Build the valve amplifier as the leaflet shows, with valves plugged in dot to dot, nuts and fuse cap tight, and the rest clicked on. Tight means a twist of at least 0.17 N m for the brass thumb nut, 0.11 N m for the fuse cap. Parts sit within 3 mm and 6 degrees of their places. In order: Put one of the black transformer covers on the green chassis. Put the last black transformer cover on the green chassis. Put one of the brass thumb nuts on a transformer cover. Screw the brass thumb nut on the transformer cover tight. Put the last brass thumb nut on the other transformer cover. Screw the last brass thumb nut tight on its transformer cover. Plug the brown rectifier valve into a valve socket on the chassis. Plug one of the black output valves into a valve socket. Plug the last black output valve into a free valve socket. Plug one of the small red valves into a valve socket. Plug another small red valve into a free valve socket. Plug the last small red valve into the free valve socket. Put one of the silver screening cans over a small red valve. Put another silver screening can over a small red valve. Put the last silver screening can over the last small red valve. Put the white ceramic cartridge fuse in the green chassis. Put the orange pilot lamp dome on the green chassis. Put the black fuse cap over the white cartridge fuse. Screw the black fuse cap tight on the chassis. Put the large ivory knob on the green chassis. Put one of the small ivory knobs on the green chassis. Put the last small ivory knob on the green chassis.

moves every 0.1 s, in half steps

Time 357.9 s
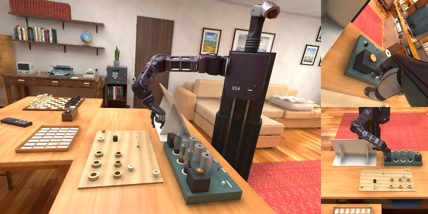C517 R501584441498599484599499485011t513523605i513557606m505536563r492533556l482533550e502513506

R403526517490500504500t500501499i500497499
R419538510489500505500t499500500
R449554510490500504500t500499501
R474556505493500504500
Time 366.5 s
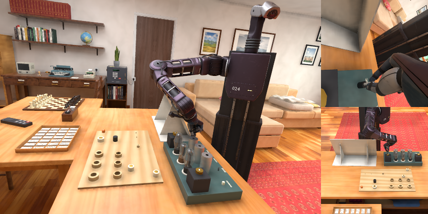C517 R550597446519597487556500583000t513532605i513547606m505536560r492534553l482534548e503520478

hold
hold
hold
hold
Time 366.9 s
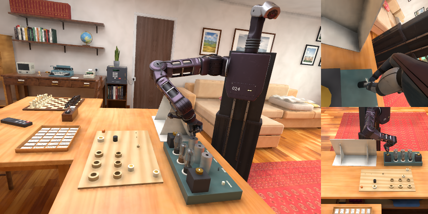C517 R550597446521597487556499583000t513532605i513547606m505536560r492534553l482534548e503521479

hold
hold
R504502502
hold
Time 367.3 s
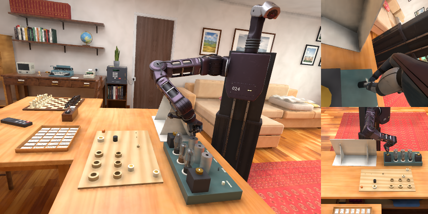C517 R550597446521597487556499583000t513532605i513547606m505536560r492534553l482534548e503521479

hold
R504506502
R504510502
R504512502
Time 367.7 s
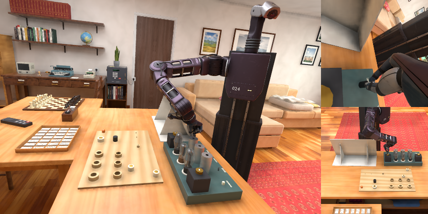C517 R550598446521597487556499583000t513532605i513547606m505536560r492534553l482534548e503521479

R504510502
hold
hold
hold
Rt500502499i500498499
